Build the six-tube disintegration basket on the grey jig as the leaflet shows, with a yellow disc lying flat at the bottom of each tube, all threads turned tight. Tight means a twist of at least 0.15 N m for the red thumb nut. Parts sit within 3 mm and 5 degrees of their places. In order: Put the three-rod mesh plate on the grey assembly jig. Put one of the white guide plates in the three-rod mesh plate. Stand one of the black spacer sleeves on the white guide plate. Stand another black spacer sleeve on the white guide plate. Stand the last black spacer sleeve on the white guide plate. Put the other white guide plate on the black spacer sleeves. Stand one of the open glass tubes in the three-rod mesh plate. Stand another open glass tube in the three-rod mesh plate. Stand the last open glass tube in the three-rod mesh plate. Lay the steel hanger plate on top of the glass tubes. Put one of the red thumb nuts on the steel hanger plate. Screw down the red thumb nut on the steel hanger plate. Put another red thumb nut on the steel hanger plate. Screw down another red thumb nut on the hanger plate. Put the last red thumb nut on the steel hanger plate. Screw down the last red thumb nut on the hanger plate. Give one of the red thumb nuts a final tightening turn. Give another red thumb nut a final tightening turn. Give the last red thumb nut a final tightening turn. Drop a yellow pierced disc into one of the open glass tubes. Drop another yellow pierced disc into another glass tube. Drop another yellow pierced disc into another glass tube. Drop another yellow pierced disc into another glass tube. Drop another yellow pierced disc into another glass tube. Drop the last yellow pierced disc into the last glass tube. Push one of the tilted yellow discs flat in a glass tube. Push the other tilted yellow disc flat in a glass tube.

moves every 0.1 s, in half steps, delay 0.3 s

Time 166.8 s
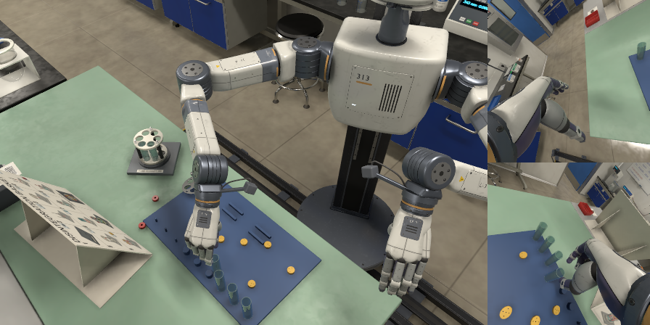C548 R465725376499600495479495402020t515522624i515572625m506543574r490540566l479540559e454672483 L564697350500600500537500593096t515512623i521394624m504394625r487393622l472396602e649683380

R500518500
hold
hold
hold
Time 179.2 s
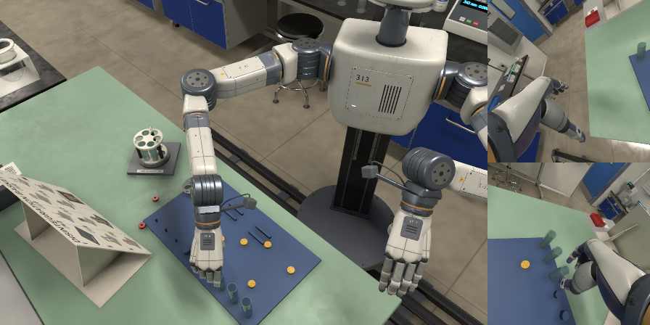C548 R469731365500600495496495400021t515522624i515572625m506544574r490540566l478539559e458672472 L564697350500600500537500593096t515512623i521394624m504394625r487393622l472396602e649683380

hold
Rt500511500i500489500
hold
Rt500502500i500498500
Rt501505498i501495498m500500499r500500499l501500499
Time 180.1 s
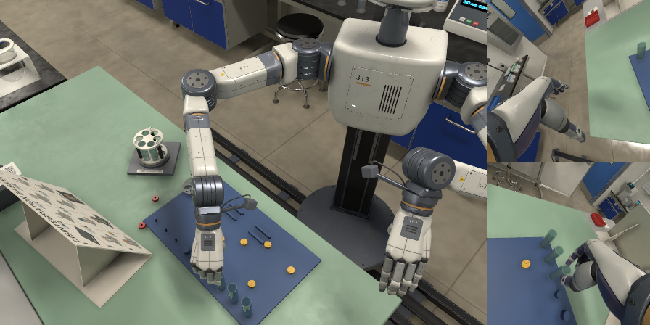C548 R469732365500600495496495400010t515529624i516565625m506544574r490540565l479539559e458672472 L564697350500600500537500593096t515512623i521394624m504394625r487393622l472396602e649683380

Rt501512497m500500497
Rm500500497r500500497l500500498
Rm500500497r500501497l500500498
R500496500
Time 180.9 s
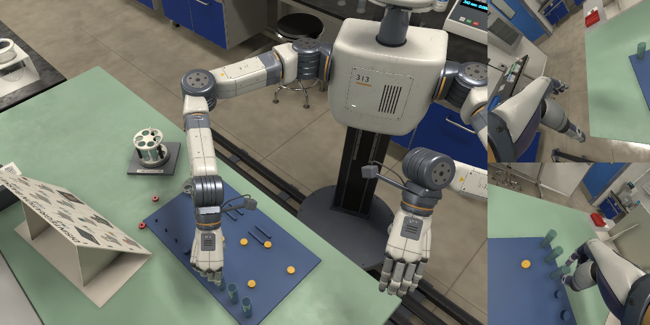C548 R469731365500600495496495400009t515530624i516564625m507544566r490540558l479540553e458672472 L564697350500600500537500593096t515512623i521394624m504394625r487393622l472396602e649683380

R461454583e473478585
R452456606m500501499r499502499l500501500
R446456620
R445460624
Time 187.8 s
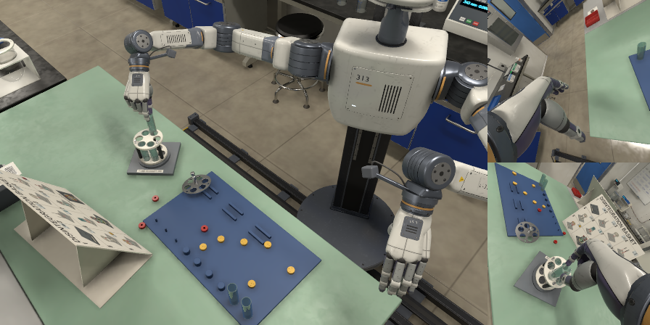C548 R411708493498600493496493400009t515530624i516564625m507545562r490543556l478542551e474684564 L564697350500600500537500593096t515512623i521394624m504394625r487393622l472396602e649683380

R500496500
hold
hold
hold
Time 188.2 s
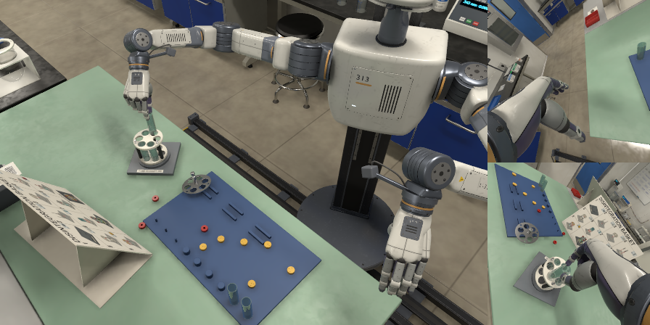C548 R411706493498600493496493400009t515530624i516564625m507545562r490543556l478542551e474684563 L564697350500600500537500593096t515512623i521394624m504394625r487393622l472396602e649683380

R500500498
R498502496
R498506496
R500508498
R500510500
R500510502
R500510500
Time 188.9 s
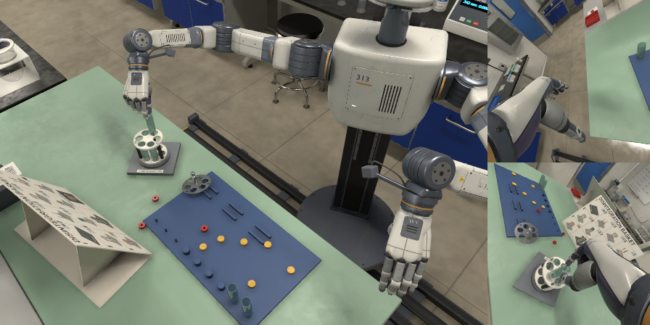C548 R410707492498600493496493400009t515530624i516564625m507545562r490543556l478542551e473684563 L564697350500600500537500593096t515512623i521394624m504394625r487393622l472396602e649683380

R500498500
hold
R498500500
hold
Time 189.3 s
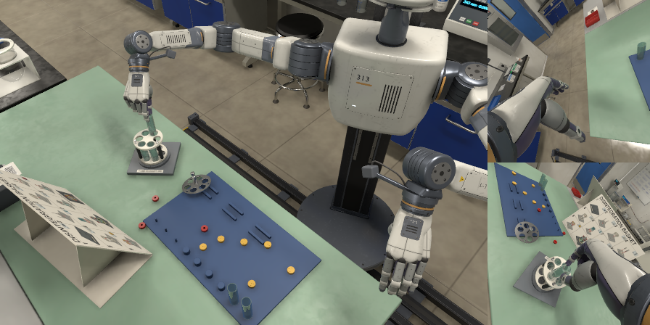C548 R410708492498600493496493400009t515530624i516564625m507545562r490543556l478542551e474684563 L564697350500600500537500593096t515512623i521394624m504394625r487393622l472396602e649683380

hold
hold
R500494500
R500488500
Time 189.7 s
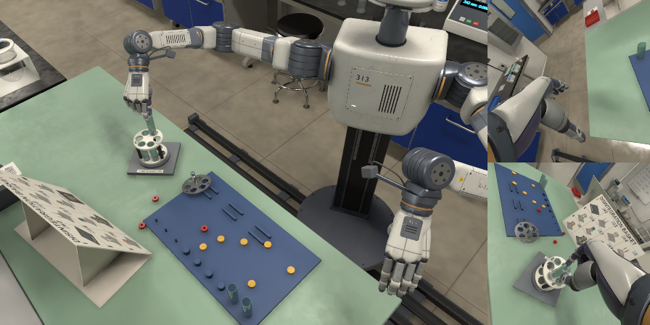C548 R410708492498600493496493400009t515530624i516564625m507545562r490543556l478542551e474684563 L564697350500600500537500593096t515512623i521394624m504394625r487393622l472396602e649683380

hold
hold
R500498500
hold
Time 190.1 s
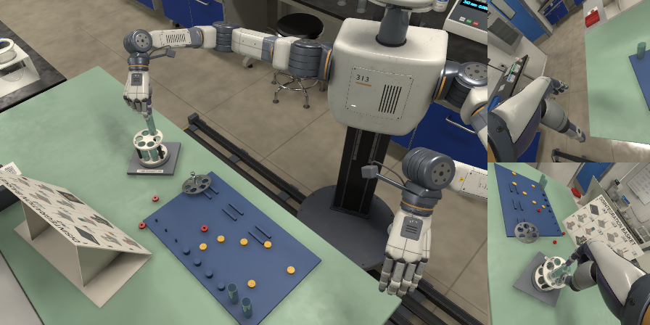C548 R410707492498600493496493400009t515530624i516564625m507545562r490543556l478542551e473684563 L564697350500600500537500593096t515512623i521394624m504394625r487393622l472396602e649683380

hold
R502500502
R504500504
R504502504
R502506502
R500510500
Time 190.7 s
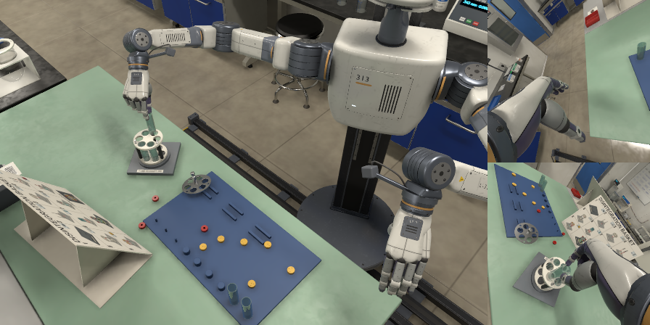C548 R411706492498600493496493400009t515530624i516564625m507545562r490543556l478542551e474684563 L564697350500600500537500593096t515512623i521394624m504394625r487393622l472396602e649683380

R500512500
R500512500
R500510500
R500508500
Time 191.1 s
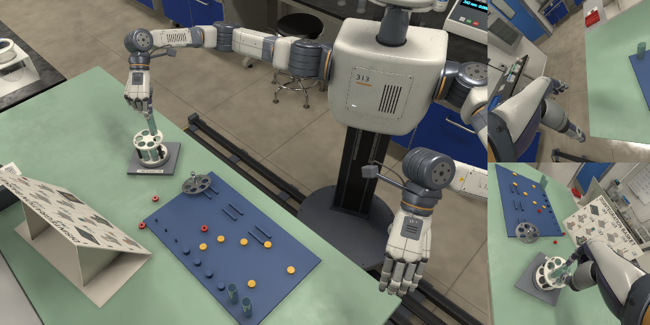C548 R411707493498600493496493400009t515530624i516564625m507545562r490543556l478542551e474684564 L564697350500600500537500593096t515512623i521394624m504394625r487393622l472396602e649683380

hold
hold
hold
R498520500
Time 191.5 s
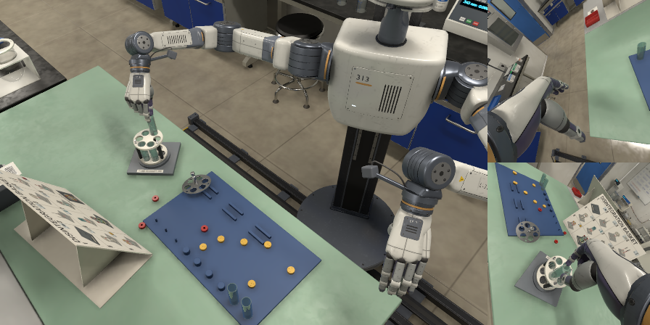C548 R411709493498600493496493400009t515530624i516564625m507545562r490543556l478542551e474684564 L564697350500600500537500593096t515512623i521394624m504394625r487393622l472396602e649683380

R498540500
R498556500
R500556500502500498500
R500550498
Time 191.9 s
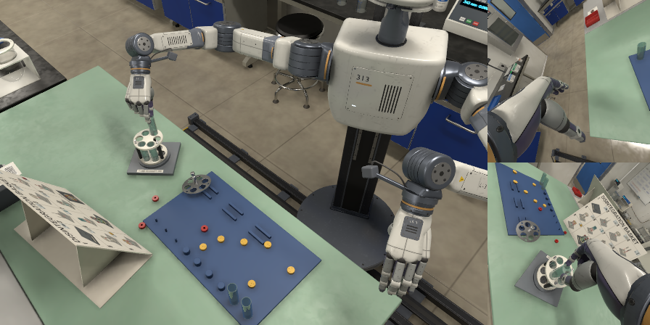C548 R411713493498600493496493400009t515530624i516564625m507545562r490543556l478542551e475685565 L564697350500600500537500593096t515512623i521394624m504394625r487393622l472396602e649683380

R500542498
R500526500
hold
hold
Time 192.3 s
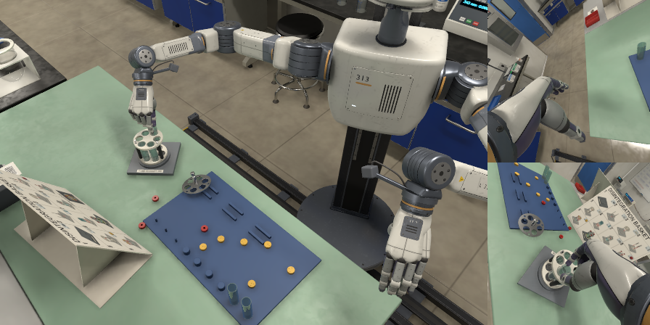C548 R411722493499600494496494400009t515530624i516564625m507545562r490543556l478542551e475685565 L564697350500600500537500593096t515512623i521394624m504394625r487393622l472396602e649683380

hold
hold
Rt501509498i501491498
Rt500503499i500497499
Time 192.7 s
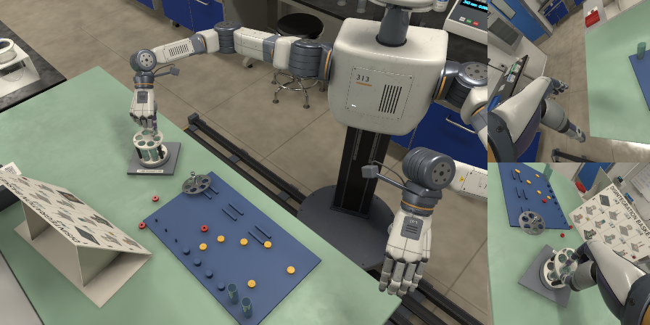C548 R411724493499600494496494400009t515530624i516564625m507545562r490543556l478542551e476685565 L564697350500600500537500593096t515512623i521394624m504394625r487393622l472396602e649683380

Rt500499500i500501500
Rt500497500i500503500
Rt500495500i500505500
Rt500492500i500507500m500499505r500498504l501498503
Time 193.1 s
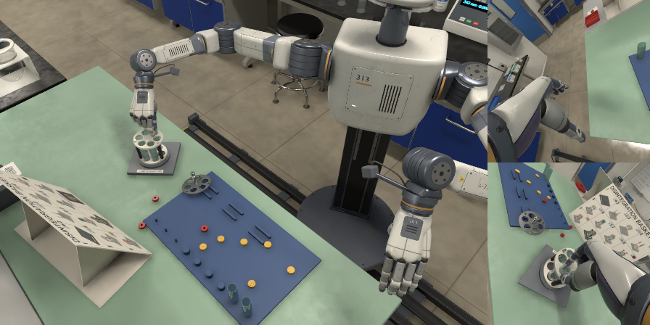C548 R411724493499600494496494400010t515530624i515565625m507545562r490543556l478542551e476685565 L564697350500600500537500593096t515512623i521394624m504394625r487393622l472396602e649683380

Rt500492500i500504500m500498507r500499504l500499503
Rt500496500m500499508r500498507l500498505
Rt500499500m499500506r500500504l500499503
Rt500501500m499500504r500500503
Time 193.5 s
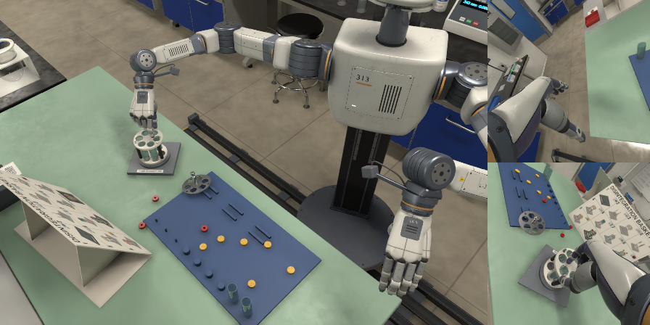C548 R411724493499600494496494400021t515522624i515572625m507544567r490541559l478540553e476686565 L564697350500600500537500593096t515512623i521394624m504394625r487393622l472396602e649683380

Rm500500502r500500502l501500502
Rm500500502r500500502
Rr500500502
Rl500500502
R500490498r500499501
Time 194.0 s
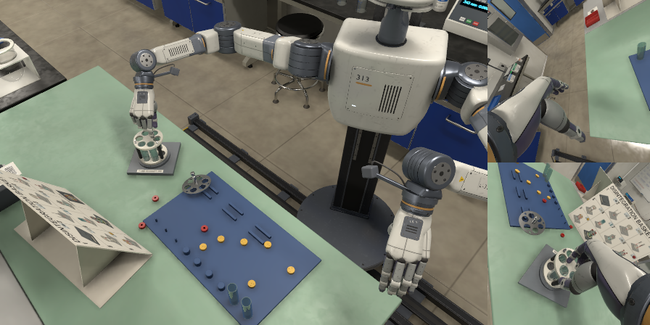C548 R411724493499600494496494400021t515522624i515572625m506543574r490541565l479539558e476686565 L564697350500600500537500593096t515512623i521394624m504394625r487393622l472396602e649683380

R502470494e496500496
R511460474500502500500e494498494
R526464443500506500500e490494490
R543474410500508500500e485488487
R556482386500510500500e479482481
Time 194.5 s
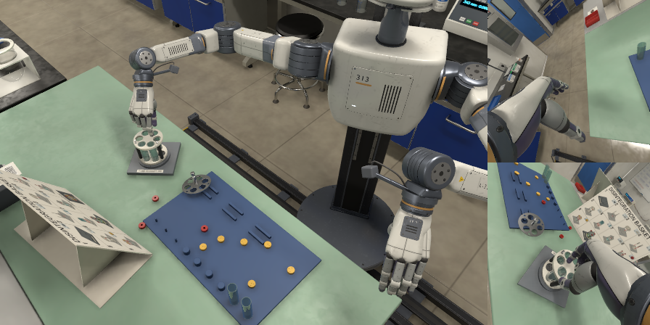C548 R411720491499600494495494400021t515522624i515572625m506543574r490540566l478539560e475685565 L564697350500600500537500593096t515512623i521394624m504394625r487393622l472396602e649683380

R561490374500510500500e471480471
R563492370500512500500e465478461
R563494368500512500500e458476450
R563496370500512500500e454474438
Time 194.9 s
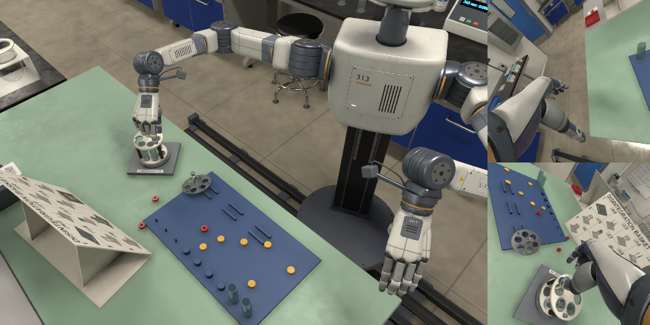C548 R420716474498600494490494401021t515522624i515572625m506543574r490540566l478539560e473683563 L564697350500600500537500593096t515512623i521394624m504394625r487393622l472396602e649683380

R565500370500512498500
R563500370498512498500
R563502368498512500500
R563502370500512500500
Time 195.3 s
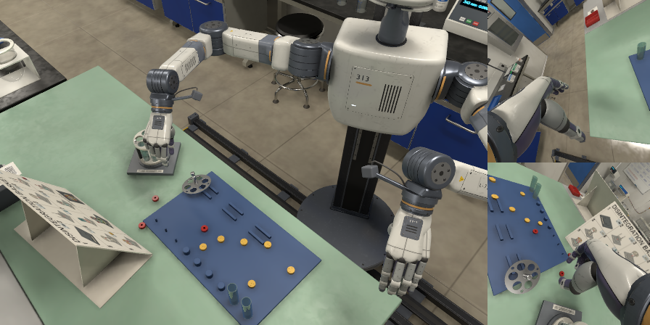C548 R432715449498600495482495402021t515522624i515572625m506543574r490540566l478539560e465679553 L564697350500600500537500593096t515512623i521394624m504394625r487393622l472396602e649683380

R563502370500512500500
R563504370498512500500
R563506370498512500500
R563506370500512500500e489474364
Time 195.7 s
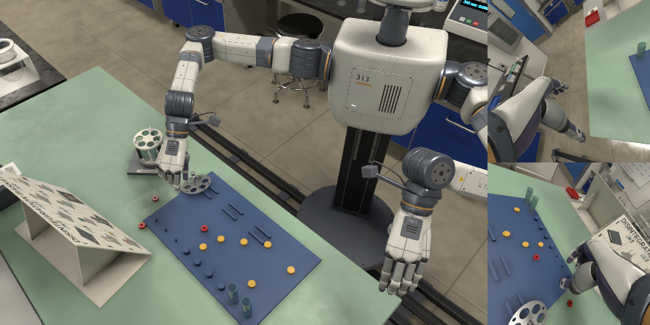C548 R444715423498600496474495403021t515522624i515572625m506543574r490540566l478539560e455672534 L564697350500600500537500593096t515512623i521394624m504394625r487393622l472396602e649683380

R563506370500512500500e501474358
R563508370500512500500e513478357
R563512372498512500500e525486359
R563514372498512500500
